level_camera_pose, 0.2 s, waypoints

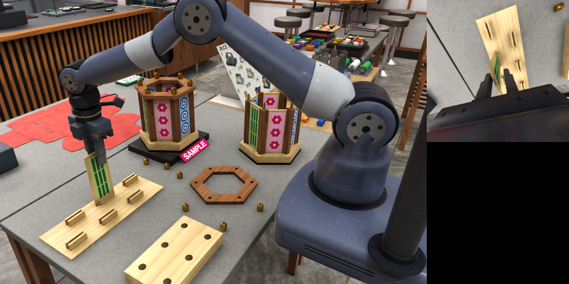R -312 479 762, 0 100 0, 83 0 -55, 28. Base. Camera 628, 0 49 87, 100 1 0
R422620440500600500583500445028 B500500500

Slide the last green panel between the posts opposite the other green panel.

R422620441500600501583501445000
